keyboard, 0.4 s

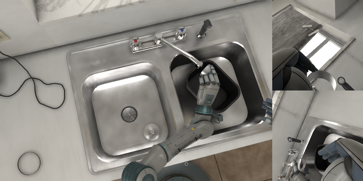R 445 880 123, -90 18 40, 42 64 64, 93, tips 15 -10 122, 21 103 119, 4 105 123, -13 105 119, -28 101 98. L 289 1009 291, -2 37 93, -23 90 -36, 29, tips 15 -11 123, 15 -78 123, 7 -33 73, -8 -29 65, -17 -31 59. Camera 1133, 0 98 21, 100 0 0

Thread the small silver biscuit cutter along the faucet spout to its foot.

L> a27 r5 w24 k1 q1 x15 thumb 0 -6 -1 index 1 5 -1 middle 0 1 -3 ring -1 0 -1 little 0 0 -1
